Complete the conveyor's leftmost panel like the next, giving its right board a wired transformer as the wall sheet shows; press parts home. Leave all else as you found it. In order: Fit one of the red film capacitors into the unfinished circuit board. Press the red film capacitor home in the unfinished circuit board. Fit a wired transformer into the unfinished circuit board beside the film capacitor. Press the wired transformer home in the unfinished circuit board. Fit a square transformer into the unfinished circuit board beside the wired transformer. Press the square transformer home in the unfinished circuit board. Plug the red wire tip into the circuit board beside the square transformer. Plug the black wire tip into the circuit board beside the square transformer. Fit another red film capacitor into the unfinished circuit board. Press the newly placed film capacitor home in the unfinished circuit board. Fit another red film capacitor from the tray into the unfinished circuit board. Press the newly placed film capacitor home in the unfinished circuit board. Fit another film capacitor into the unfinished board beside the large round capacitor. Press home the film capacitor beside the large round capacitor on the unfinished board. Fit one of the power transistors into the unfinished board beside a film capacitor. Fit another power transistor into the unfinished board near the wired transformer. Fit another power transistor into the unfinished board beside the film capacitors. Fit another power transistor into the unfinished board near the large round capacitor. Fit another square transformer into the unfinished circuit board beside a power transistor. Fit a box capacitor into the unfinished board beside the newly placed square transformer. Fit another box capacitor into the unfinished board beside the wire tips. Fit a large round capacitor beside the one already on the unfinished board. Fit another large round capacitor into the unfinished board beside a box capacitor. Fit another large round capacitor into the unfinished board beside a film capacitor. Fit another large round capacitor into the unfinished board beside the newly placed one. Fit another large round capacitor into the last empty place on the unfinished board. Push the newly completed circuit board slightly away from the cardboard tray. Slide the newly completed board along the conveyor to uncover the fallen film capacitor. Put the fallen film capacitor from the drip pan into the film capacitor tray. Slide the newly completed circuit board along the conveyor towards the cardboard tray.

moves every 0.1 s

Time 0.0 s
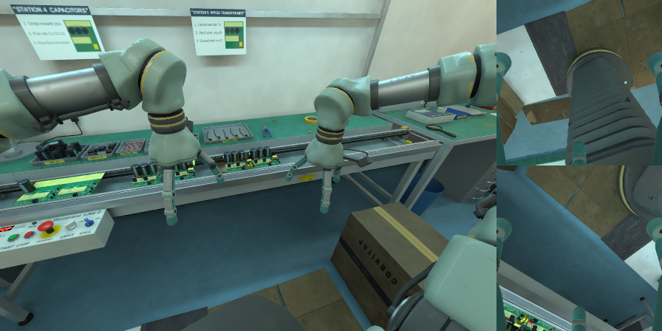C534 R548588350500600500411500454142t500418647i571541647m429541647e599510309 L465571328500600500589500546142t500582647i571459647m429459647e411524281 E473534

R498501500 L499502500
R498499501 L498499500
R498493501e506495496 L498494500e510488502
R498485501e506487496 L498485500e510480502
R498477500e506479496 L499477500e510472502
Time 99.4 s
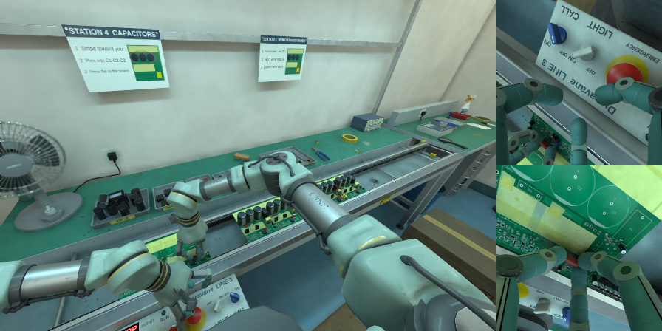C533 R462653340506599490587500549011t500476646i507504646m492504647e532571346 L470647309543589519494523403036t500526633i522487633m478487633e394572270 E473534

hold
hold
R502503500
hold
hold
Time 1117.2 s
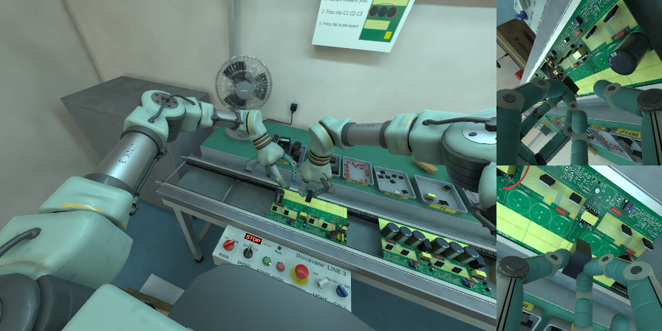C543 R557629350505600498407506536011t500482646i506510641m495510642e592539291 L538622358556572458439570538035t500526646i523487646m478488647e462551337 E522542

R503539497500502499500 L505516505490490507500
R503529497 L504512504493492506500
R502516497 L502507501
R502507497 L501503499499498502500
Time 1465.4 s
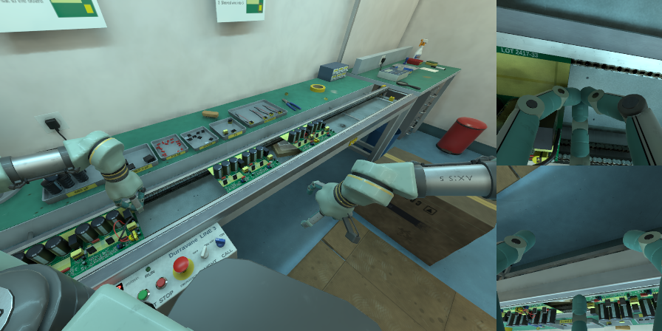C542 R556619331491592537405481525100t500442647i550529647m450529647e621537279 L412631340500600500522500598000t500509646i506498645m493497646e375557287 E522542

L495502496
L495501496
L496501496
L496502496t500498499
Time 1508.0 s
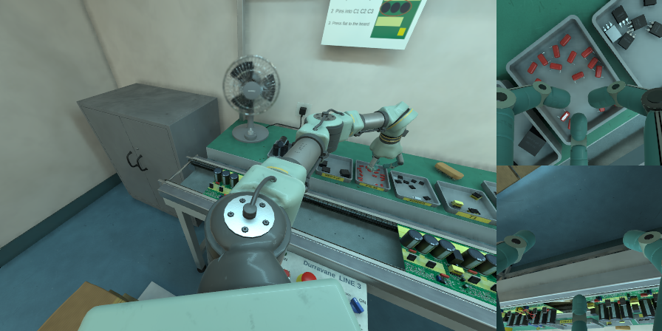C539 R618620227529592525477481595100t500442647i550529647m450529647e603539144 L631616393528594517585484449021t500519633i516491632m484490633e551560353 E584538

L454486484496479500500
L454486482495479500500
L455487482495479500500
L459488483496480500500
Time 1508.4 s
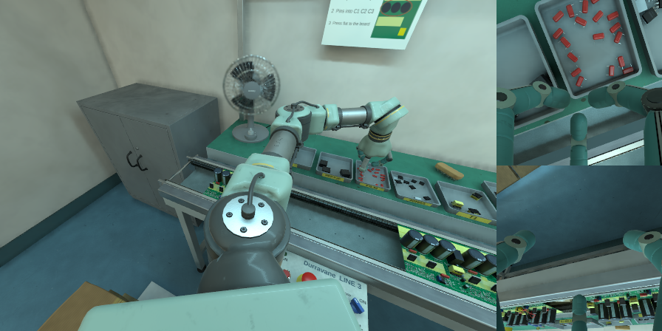C539 R618620227529592525477481595100t500442647i550529647m450529647e603539143 L615611387525595519594481473021t500519633i516491632m484490633e533557362 E584538

L472492488497486500500
hold
hold
hold
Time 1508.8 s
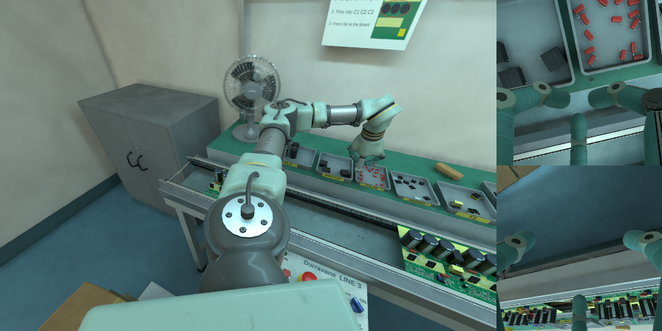C539 R619620227529592525477481595100t500442647i550529647m450529647e604539144 L606608385523595520597479488021t500519633i516491632m484490633e527557364 E584538

hold
Lt500501500m499500500
Lt500508506i507496506m493497506
Lt500526514i523486515m477487515
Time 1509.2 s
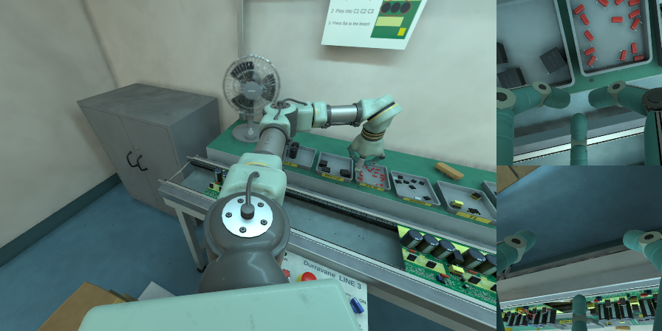C539 R618621227529592525477481595100t500442647i550529647m450529647e603539144 L606609384522595520597480488024t500520634i517490633m483490634e526557364 E584538

Lt500546516i540477516m461478516
Lt500553508i547473508m454473508
Lt500539500i536480500m464479500
Lt500521497
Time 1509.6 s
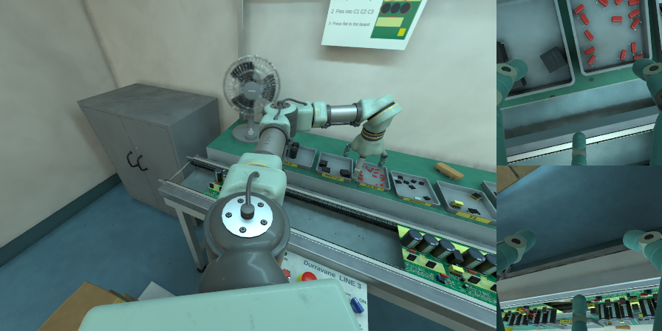C539 R618620227529592525477481595100t500442647i550529647m450529647e603539144 L606608384522595520597480488119t500569650i558466649m442467650e527557364 E584538

hold
hold
L484496493499492500500t500495500i496502500m503502500
L467491487498484500500t500494500m504503500
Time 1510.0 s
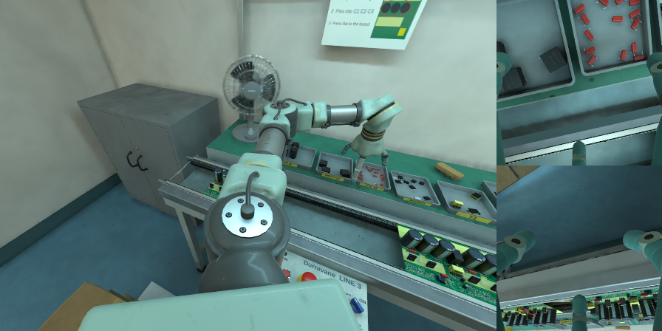C539 R618621227529592525477481595100t500442647i550529647m450529647e603539144 L605608384522596520597480491142t500581647i570460647m430459647e525557364 E584538

L455487485497479500500i495502500
L453488487496478500500t500497500i496502500m503502500
L454492492495478499500t500497500i496502500m504502500
L454496497495479499500i496502500
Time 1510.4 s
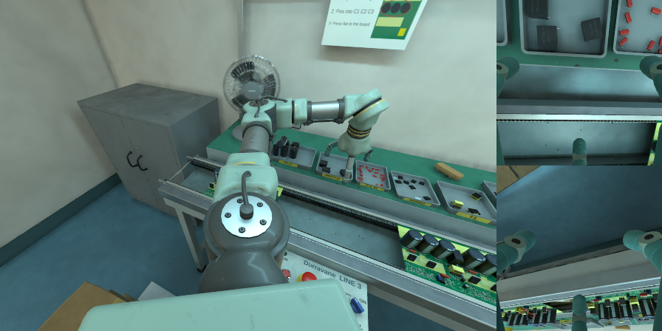C539 R618620227529592525477481595100t500442647i550529647m450529647e603539144 L587603380518596521596478519133t500575647i564463647m435463647e511556366 E584538

L454499502494479500500t500498500i496502500m503502500
L454499504494479500500t500498500i496502500m503502500
L454500505494479500500t500497500i497502500m503502500
L453499504495479500500i497502500m503502500
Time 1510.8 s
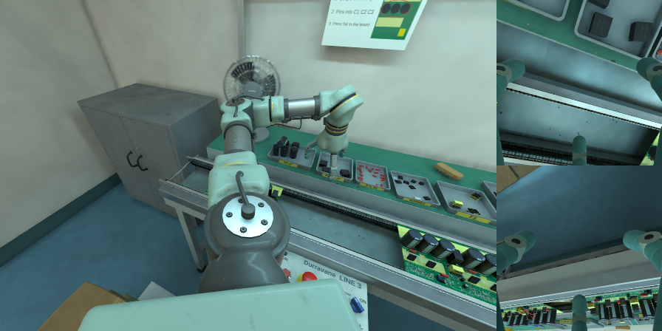C539 R619620227529592525477481595100t500442647i550529647m450529647e604539144 L569603381514597519587479545124t500571647i559466647m439465647e496555366 E584538

L453499504495479500500t500497500i496502500m503502500e447500492
L453498503496478500500t500497500i496502500m503502500e449503490
L454499503496478500500t500497500i496502500m503502500
L454499503496478500500t500497500i496502500m503502500
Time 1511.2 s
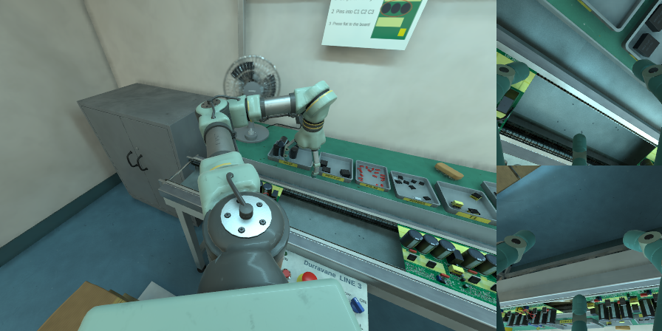C539 R619620227529592525477481595100t500442647i550529647m450529647e604539144 L553602383510598517573481566117t500568647i556468647m442467647e481555363 E584538

L454499504496479501500t500497500i496503500m503502500
L454499505496479501500t500497500i496503500m504501500
L454499505496479501500t500497500i496503500m504502500e456506482
L454499504496478501500t500496500i496502500
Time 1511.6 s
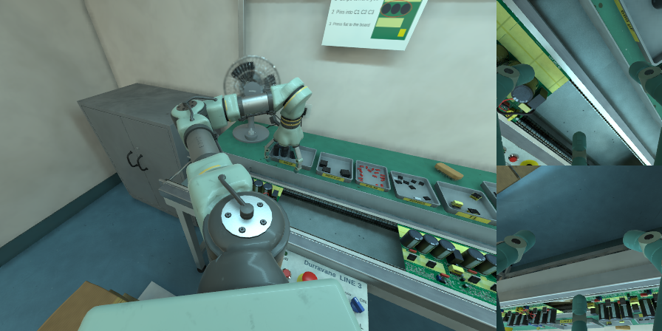C539 R619620227529592525477481595100t500442647i550529647m450529647e604539144 L533602385505599514549486586107t500564647i551471647m446469647e467555359 E584538

L454499504497478501500i496502500m503502500
L454499505497478501500t500496500i496502500m504502500
L453500508497479500500t500496500i496502500
L451501511497480500500i496502500m504502500e466506478
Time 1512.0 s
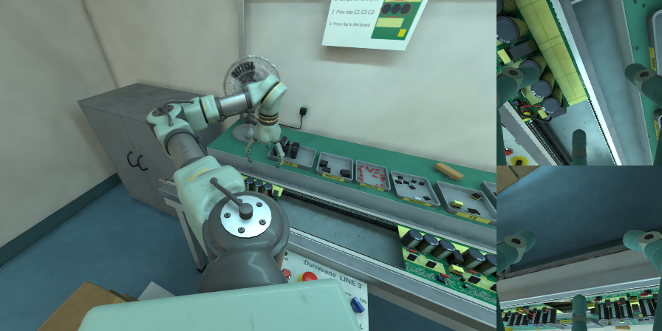C539 R619620227529592525477481595100t500442647i550529647m450529647e604539145 L515601387502599510523490597098t500560647i546473647m450471647e454555352 E584538

L450502513497480499500t500496500i496503500m504502500e469507478
L451503514496480499500t500496500i496503500m504502500e473507479
L451503514496480499500i496503500m504502500e477505481
L452503514496481500500t500496500i496502500m504502500e481504483
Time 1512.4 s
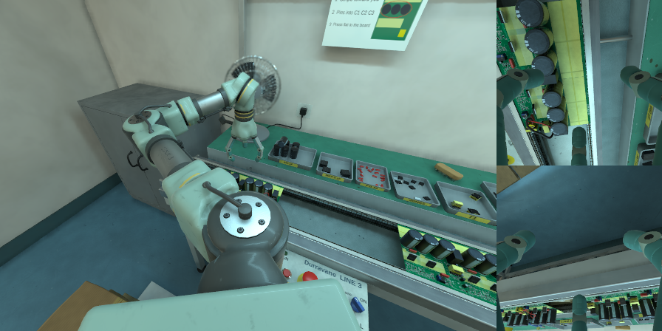C539 R619620228529592525477481595100t500442647i550529647m450529647e604539145 L496602393501600506497494600088t500555647i542476647m454473647e445556344 E584538

L451503514497481500500i496502500m504503500e484503486
L452504514497481501500t500497500i496502500m504503500e488502489
L455507513497482501500t500497500i496502500m504503500
L461510511497485501500t500496500i496502500m504502500
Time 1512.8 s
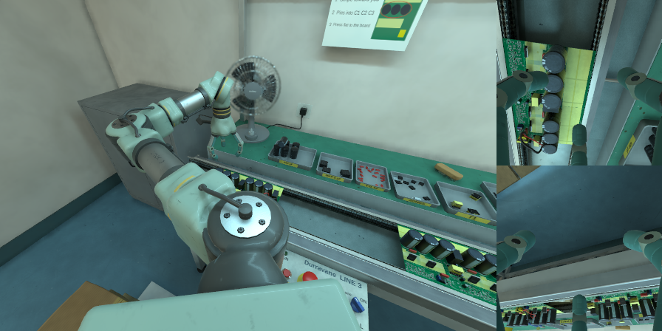C539 R620621228529592525477481595100t500442647i550529647m450529647e605539145 L478604398501600501473499596079t500552647i538478647m459476647e439555339 E584538

L471515508499491500500t500496500i495503500m504502500
L480518506500496500500t500495500m504502500
L486521504t500495500i495503500m505503500
L489520503t500495500i495503500m505503500
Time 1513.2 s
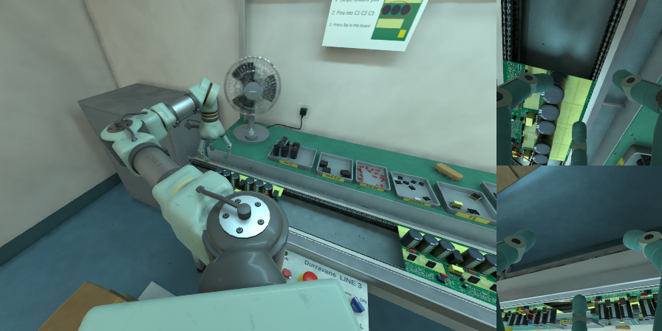C539 R620621228529592525477481595100t500442647i550529647m450529647e605539145 L468610401501600500465500594069t500546647i533481647m463479647e437558337 E584538

L494514501t500494500i495503500m505503500
L499507500t500494500i495503500m505503500
Lt500494500i495503500m505503500
Lt500494500i495503500m505503500
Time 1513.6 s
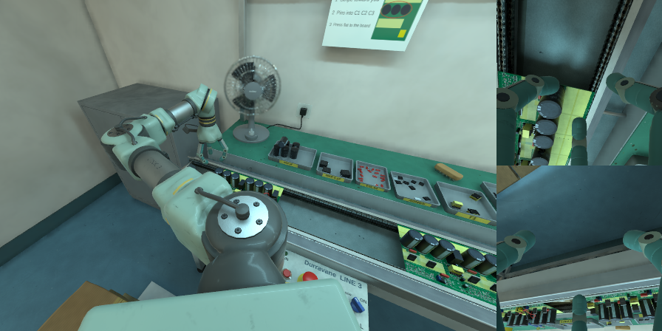C539 R620621228529592525477481595100t500442647i550529647m450529647e605539145 L466614402500600500465500594057t500540647i528484647m468481647e437560336 E584538

Lt500493500i495503500m505503500
Lt500493500i495503500m505503500
Lt500493500i495503500m505503500
Lt500493500i495503500m505503500
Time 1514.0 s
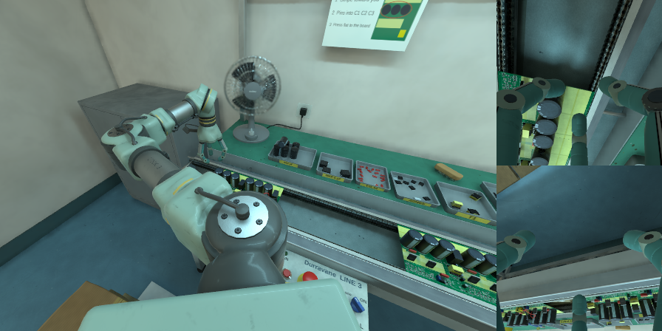C539 R620621228529592525477481595100t500442647i550529647m450529647e605539145 L466614402500600500465500594041t500531647i522487647m474485647e437560336 E584538

Lt500493500i495503500m505503500
Lt500493500i495503500m505503500
Lt500493500i495503500m505503500
Lt500493500i495503500m505503500
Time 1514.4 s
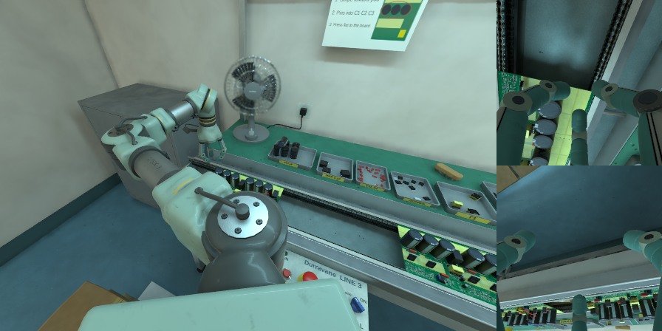C539 R620621228529592525477481595100t500442647i550529647m450529647e605539145 L466614402500600500465500594027t500523647i516491647m480488647e437560336 E584538

Lt500493500i495503500m505503500
Lt500493499i495503499m505503499
Lt500493499i495503499m505503499
Lt500494500i495503500m505503500
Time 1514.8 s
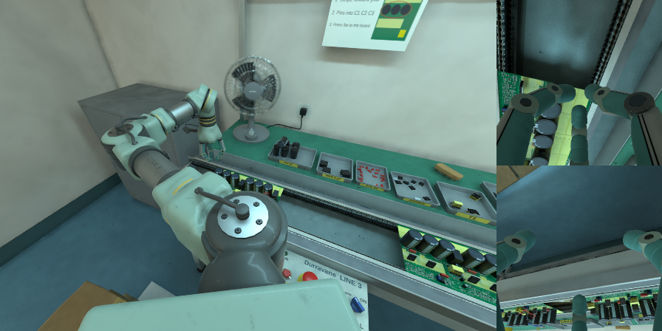C539 R620621228529592525477481595100t500442647i550529647m450529647e605539145 L466614402500600500465500594015t500515647i511493647m485491647e437560336 E584538

Lt500495500i496502500m504502500
Lt500495500i496502500m504502500
Lt500494500i495503500m505503500
L502506499t500495500
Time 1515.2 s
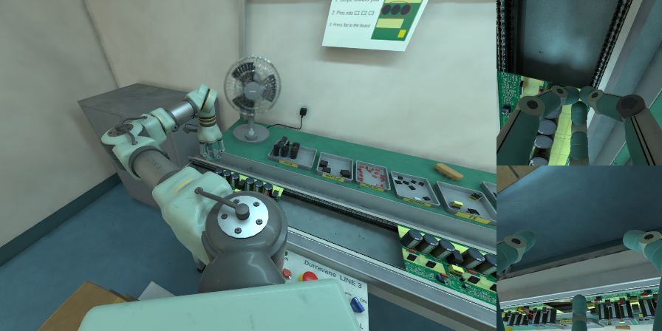C539 R620621228529592525477481595100t500442647i550529647m450529647e605539145 L466614402500600500465500594002t500508647i507496647m490494647e437560336 E584538

L503517499t500496500m505503500e507517507
L504526499500500501500m505503500e508525506
L504529499t500495497i494504496m505503497
L503528498t500494497m505503497
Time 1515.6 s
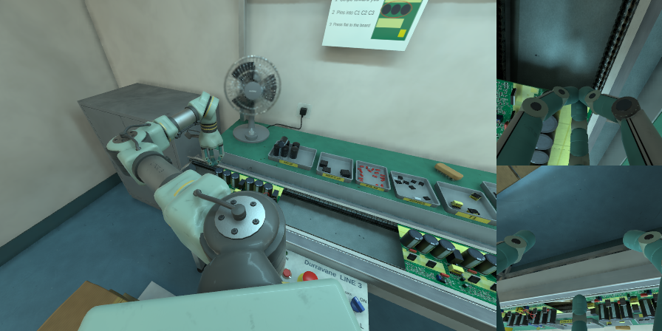C539 R620620228529592525477481595100t500442647i550529647m450529647e605539145 L466622402500600500465500594000t500507648i506496648m493496648e438565337 E584538

L502527498
L502522497t500494497i493505496m506503497
L504517497
L505512497
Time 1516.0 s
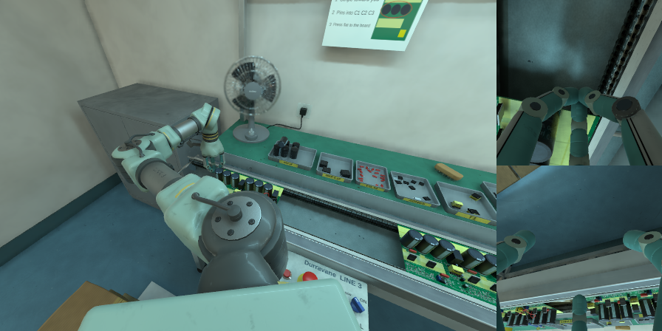C539 R620621228529592525477481595100t500442647i550529647m450529647e605539145 L466630402500600500465500594000t500507647i506496648m493496647e438570336 E584538

L506509497
L505505497i494504496
hold
L503501498
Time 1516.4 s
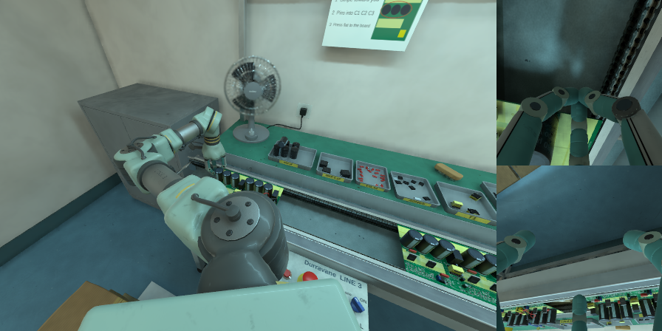C539 R620621228529592525477481595100t500442647i550529647m450529647e605539145 L468633402500600500465500594000t500506647i506496648m493496647e438572336 E584538

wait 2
Lt500495498
L503500498i494504497
L505500497t500496497
L507500496i494503497
L508500495
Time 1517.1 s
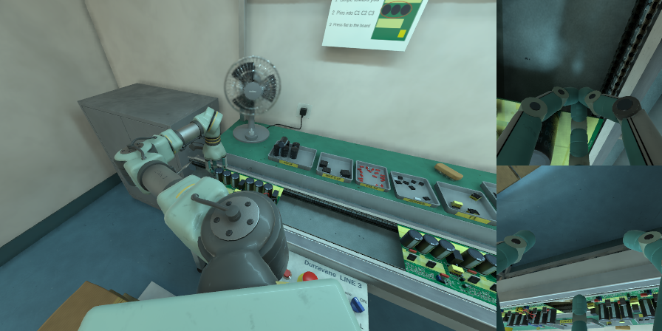C539 R620621228529592525477481595100t500442647i550529647m450529647e605539145 L469633401500600500465500594000t500507647i506496648m493496647e439572336 E584538

L509500495
L509500495
L509501496
L509501496
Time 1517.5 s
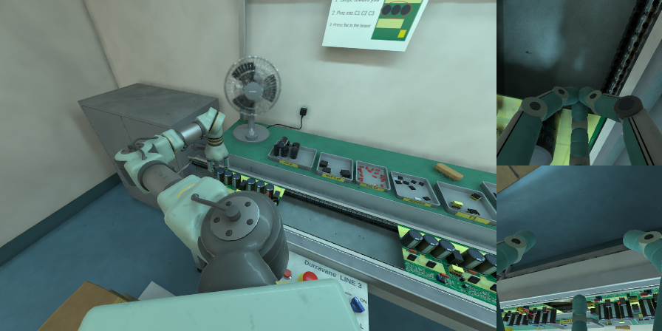C539 R620621228529592525477481595100t500442647i550529647m450529647e605539145 L471633400500600500465500594000t500507647i506496648m494497647e439572336 E584538

L509501496i494503497m504502498
L509501495
L509501495i495503497
L509501495t500495498m504501498
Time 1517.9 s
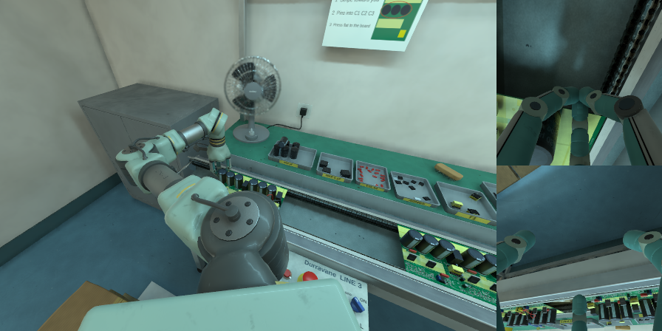C539 R620621228529592525477481595100t500442647i550529647m450529647e605539145 L473633399500600500465500594000t500508647i506496648m494497647e439573337 E584538

L508501496e506509504
L508501496t500496498
L509501496
L509501495t500496497
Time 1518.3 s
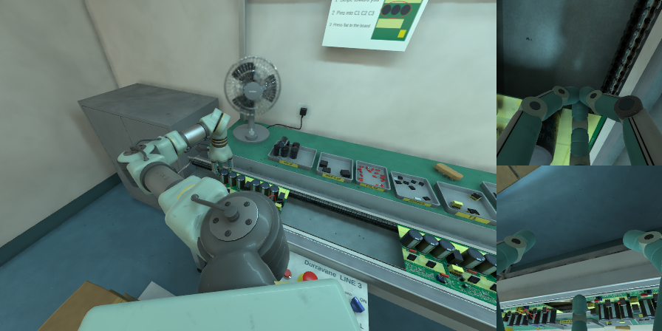C539 R620621228529592525477481595100t500442647i550529647m450529647e605539145 L475633398500600500465500594000t500508647i506496648m494497647e440574337 E584538

L509501495i495502497m503500498
L509501495
L509501495
L509500496
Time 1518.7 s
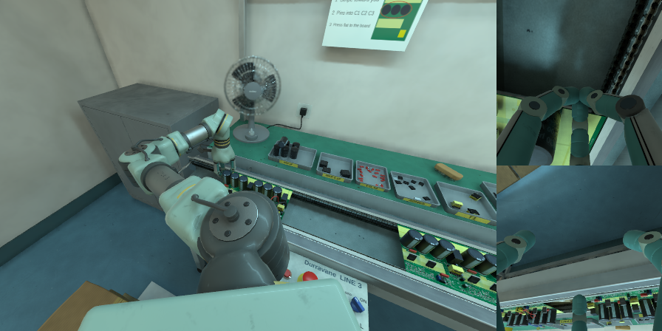C539 R620621228529592525477481595100t500442647i550529647m450529647e605539145 L478633397500600500465500594000t500508646i506497647m493497646e440574337 E584538

L508500496
L508501496t500496498
L508501495
L509501495
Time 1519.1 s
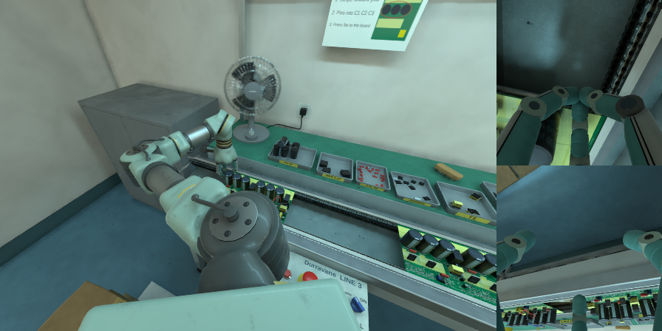C539 R620621228529592525477481595100t500442647i550529647m450529647e605539145 L480633396500600500465500594000t500508646i506496647m494497646e440574338 E584538

L508501495
L508501495
L508501495m503500498
L509501496i496502497
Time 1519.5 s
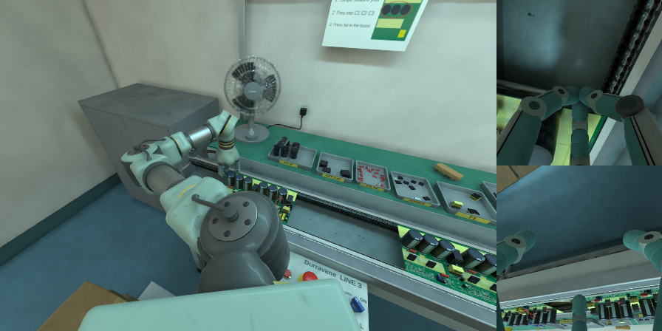C539 R620621228529592525477481595100t500442647i550529647m450529647e605539145 L482633395500600500465500594000t500508646i506496647m493497646e441575338 E584538

L508501496t500497498m503499499
L508500496
L508500495
L509501495e503500503
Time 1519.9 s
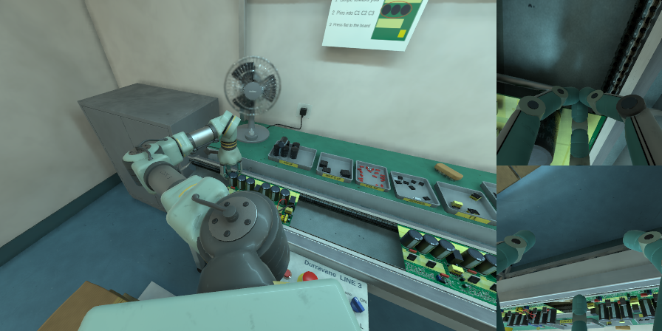C539 R620621228529592525477481595100t500442647i550529647m450529647e605539145 L484633394500600500465500594000t500508646i506496646m494497646e441575338 E584538

L509501495e503500503
L508501496e503500503
L508501496
L508501496
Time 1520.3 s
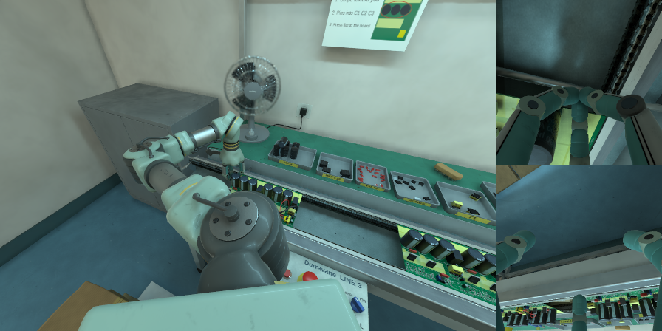C539 R620621228529592525477481595100t500442647i550529647m450529647e605539145 L487633393500600500465500594000t500508646i507496646m494497646e442573339 E584538

L509501496
L509501496
L508501495
L508501495
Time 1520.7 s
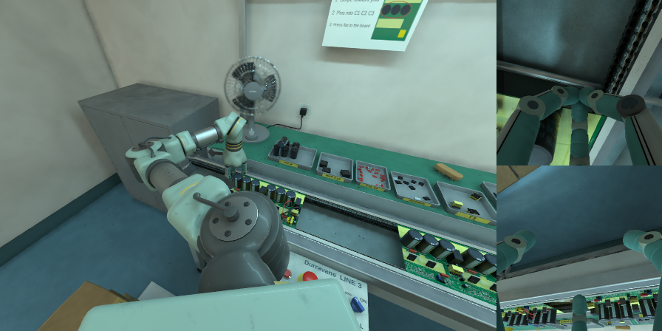C539 R620621228529592525477481595100t500442647i550529647m450529647e605539145 L489633392500600500465500594000t500508646i507496646m494497646e442574340 E584538

L508501495
L508501496m502499499
L508501496
L509501496
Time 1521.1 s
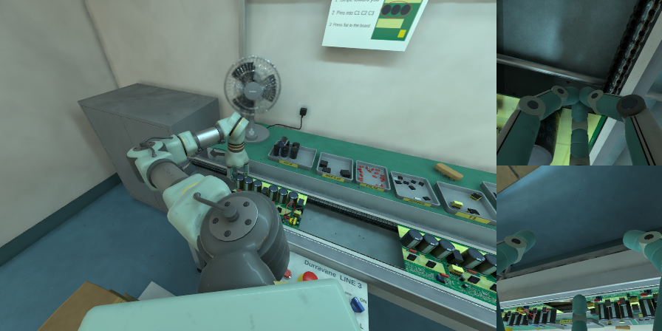C539 R620621228529592525477481595100t500442647i550529647m450529647e605539145 L491633391500600500465500594000t500508646i506496646m494497645e443574340 E584538

L509501495i496502498
L509501495t500497498
L508501496
L508501496
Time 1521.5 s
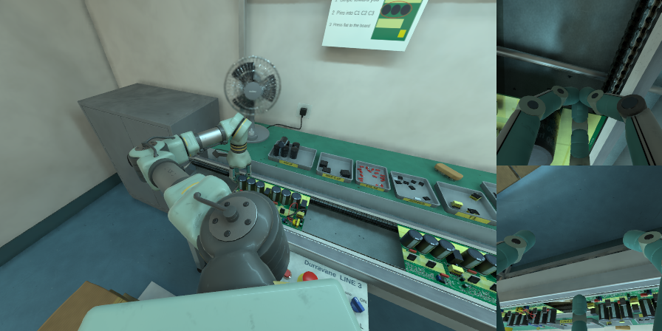C539 R620621228529592525477481595100t500442647i550529647m450529647e605539145 L493633390500600500465500594000t500508646i506496646m494497645e444574341 E584538

L508501496
L509501495
L509501496t500497499
L509501496
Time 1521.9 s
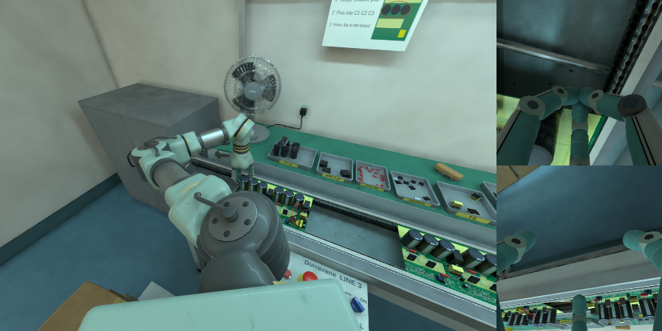C539 R620621228529592525477481595100t500442647i550529647m450529647e605539145 L496633389500600500465500594000t500508646i506496646m494497645e445574342 E584538

L508501496
L508501495
L508501495m502498499
L508501495
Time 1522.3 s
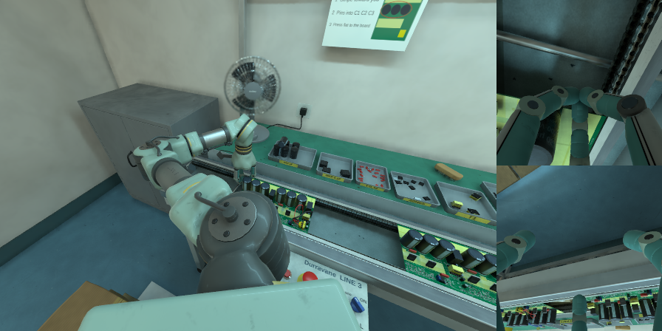C539 R620621228529592525477481595100t500442647i550529647m450529647e605539145 L498633388500600500465500594000t500508646i506496646m494497645e446574343 E584538

L509501496
L509500496
L509500496
L508501495m502499500
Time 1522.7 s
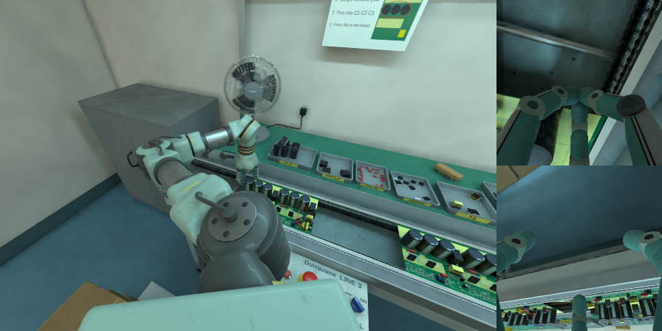C539 R620621228529592525477481595100t500442647i550529647m450529647e605539145 L500633387500600500465500594000t500508646i506496646m494497645e447574343 E584538

L508501495
L508501495e501507499
L508501496e503509500
L508501496
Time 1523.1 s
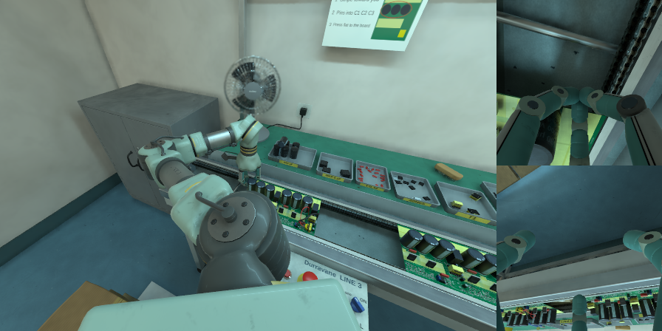C539 R620621228529592525477481595100t500442647i550529647m450529647e605539145 L503633386500600500465500594000t500508646i506496646m494497645e448575344 E584538

L508501496
L509501495i497502498
L509501495
L509501496
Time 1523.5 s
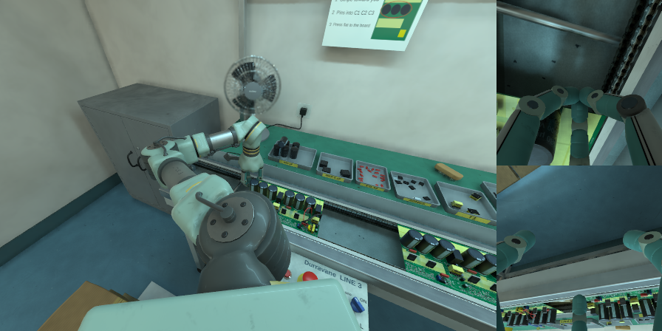C539 R620621228529592525477481595100t500442647i550529647m450529647e605539145 L505633385500600500465500594000t500508646i507496646m494497645e449576345 E584538

L508501496
L508501496
L508501495
L508501495
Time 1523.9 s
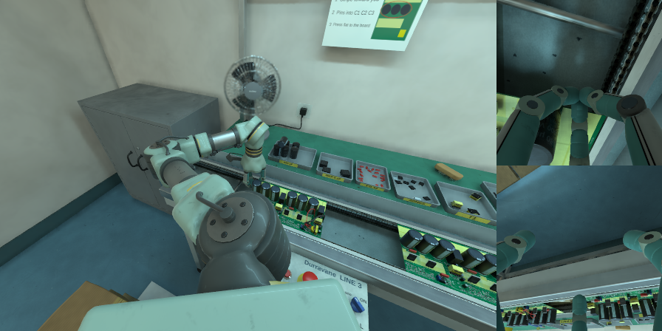C539 R620621228529592525477481595100t500442647i550529647m450529647e604539145 L507633384500600500465500594000t500508646i507496646m494497645e450576346 E584538

L508501495
L508501496
L508501496
L508501496
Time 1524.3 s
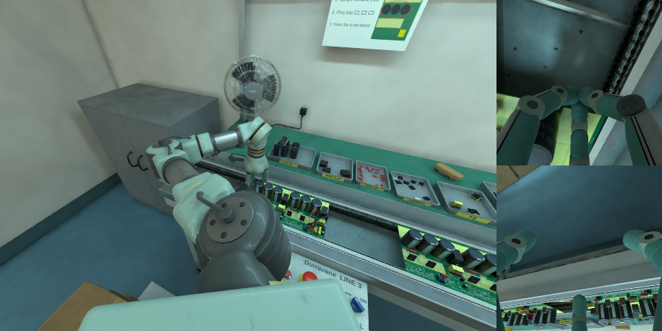C539 R620621228529592525477481595100t500442647i550529647m450529647e604539145 L509633383500600500465500594000t500508646i507496646m494497645e451576347 E584538

L509501495
L509501495
L509501495
L508501496i496502498
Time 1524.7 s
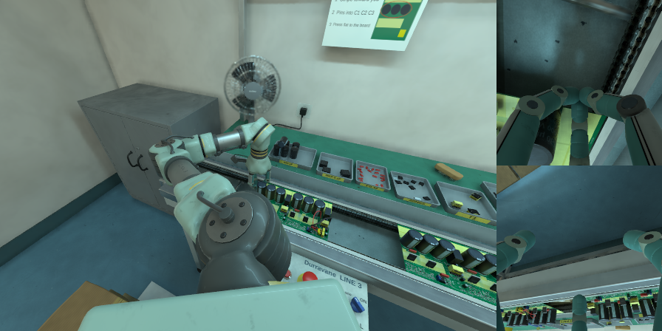C539 R620621228529592525477481595100t500442647i550529647m450529647e604539145 L512633381500600500465500594000t500508646i507496646m494497645e452576348 E584538

L508501496
L508501496
L508501496
L508501496
